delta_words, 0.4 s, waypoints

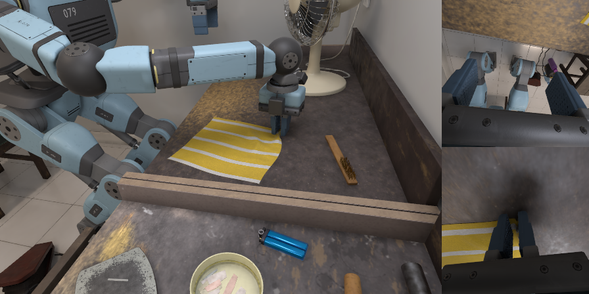R 120 343 594, 0 100 0, 89 0 -46, 12. L -53 145 875, 0 100 0, -25 0 -97, 94. Camera 357, -4 55 84, 100 8 0

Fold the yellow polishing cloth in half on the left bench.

R left 6 down 2 away 2 tipaway 0 close 6 L right 0
